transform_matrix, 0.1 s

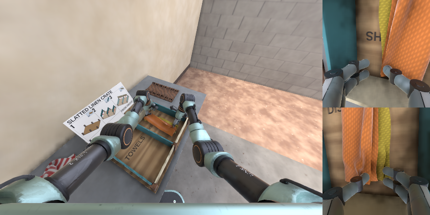R 575 -104 56, -11 23 -97, 85 -49 -21, 25, tips 0 -21 145, 12 20 146, -12 20 147. L 697 79 56, 25 -15 -96, -83 48 -29, 25, tips 0 21 146, 12 -20 147, -12 -21 147. Base. Head 0 48. Camera 131 0 732, 67 0 -74, 0 -100 0
right matrix: 0.524 0.845 -0.108 0.575 0.840 -0.492 0.229 -0.104 0.140 -0.210 -0.968 0.056; gripper: 0.025; thumb: 0.000 -0.021 0.145; index: 0.012 0.020 0.146; middle: -0.012 0.020 0.147
left matrix: -0.502 -0.827 0.254 0.697 -0.865 0.480 -0.149 0.079 0.001 -0.294 -0.956 0.056; gripper: 0.025; thumb: 0.000 0.021 0.146; index: 0.012 -0.020 0.147; middle: -0.012 -0.021 0.147
base: 0.000 0.000 0.000
head: -0.001 0.838

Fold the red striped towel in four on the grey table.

right matrix: 0.526 0.848 -0.073 0.576 0.832 -0.494 0.255 -0.104 0.180 -0.194 -0.964 0.067; thumb: 0.000 -0.022 0.145; index: 0.012 0.021 0.147; middle: -0.012 0.021 0.147
left matrix: -0.502 -0.832 0.236 0.696 -0.865 0.482 -0.140 0.078 0.003 -0.274 -0.962 0.066; thumb: 0.000 0.022 0.145; middle: -0.012 -0.020 0.147
